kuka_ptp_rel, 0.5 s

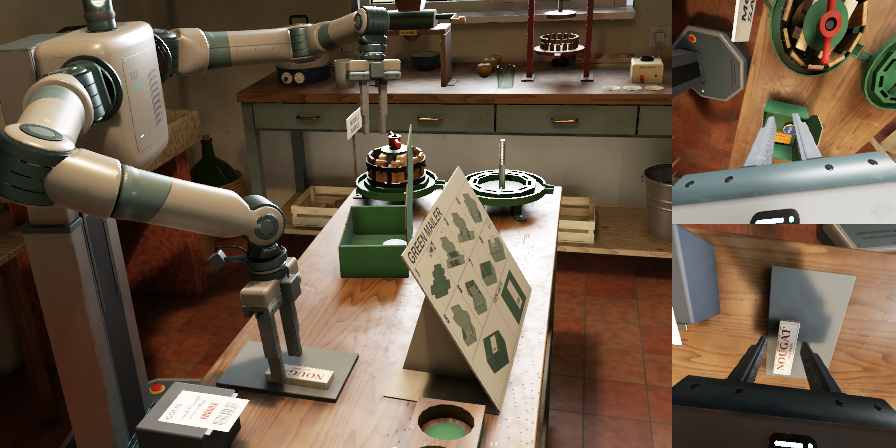R joints 98 74 -123 106 -99 62 -134, 514 -517 51, 8 -1 -100, 22 98 0, 60. L joints 81 45 -70 100 95 -92 -15, 615 209 246, 0 -26 -97, 94 32 -9, 30. Torso joints 737. Base. Camera 784 -1560 747, -15 91 -39, 99 13 -7

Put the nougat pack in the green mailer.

R: PTP_REL {A1 -2.85, A2 -0.69, A3 1.30, A4 -1.24, A5 -0.69, A6 -1.34, A7 0.01}
L: PTP_REL {A1 0.05, A2 0.04, A3 0.00, A4 0.08, A5 0.04, A6 0.00, A7 0.05}
